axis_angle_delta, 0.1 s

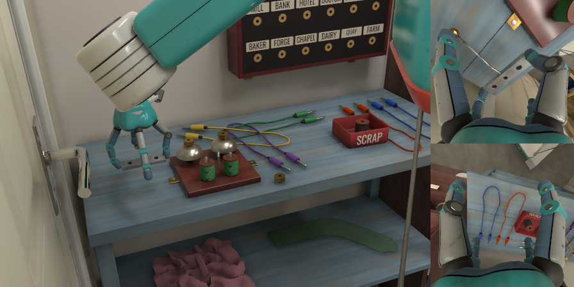R 483 15 981, 0 0 -100, 0 100 0, 126, tips 0 -73 123, 72 0 123, 0 72 123, -72 0 123. L 178 648 889, -3 -2 -100, 51 -86 0, 83, tips 0 51 123, 84 0 117, 0 -45 123, -83 0 118. Base. Camera -566 302 1324, 86 22 -45, 22 -97 -5

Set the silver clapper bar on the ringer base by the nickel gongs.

right position: 0.0 0.0 0.0
left position: 1.9 -3.5 2.6; rotation: -0.45 0.84 0.30 1.7; gripper: 6.8; thumb: 0.0 -1.8 -0.2; index: -0.6 0.0 0.3; middle: 0.0 2.5 -0.5; ring: 0.4 0.0 0.2
base: 0.0 0.0 0.0
